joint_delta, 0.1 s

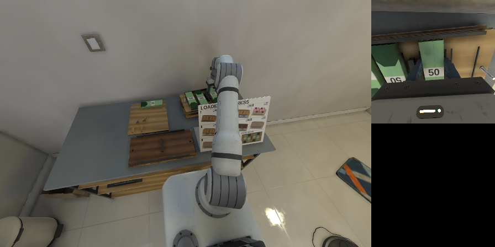R joints 17 62 55 0 63 -23, 748 -209 101, 0 0 -100, 10 -99 0, 49. Torso joints 482. Base. Head -10 53. Camera -3 137 755, 59 -11 -80, -18 -98 0

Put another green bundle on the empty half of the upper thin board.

R500503497500500500512 B500500500
